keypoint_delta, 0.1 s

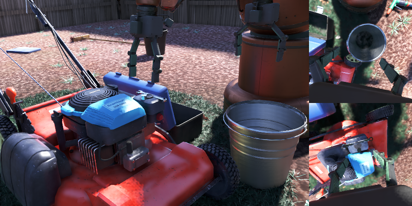R -48 264 887, -11 99 -11, 71 0 -71, 95. L 350 252 985, 1 100 1, 71 0 -71, 138. Camera 714, -2 38 92, 100 5 0

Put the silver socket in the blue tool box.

R500524500500500500500500500 L500526500500499499500499499
